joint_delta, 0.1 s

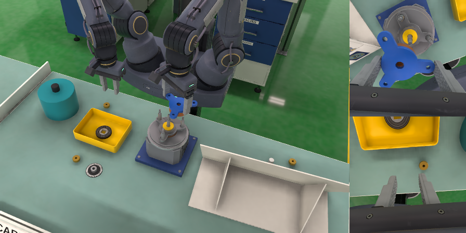R joints 21 19 47 119 -37 62 47, 355 -143 126, 0 1 -100, 0 -100 -1, 36. L joints -63 25 -54 93 1 75 -19, 423 127 235, 0 0 -100, -50 -87 0, 85. Torso joints 477. Base. Camera 1066 334 916, -64 -21 -74, -36 93 4

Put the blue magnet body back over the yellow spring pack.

R551490472553473437467499 L511536521473524498511490 B500500500
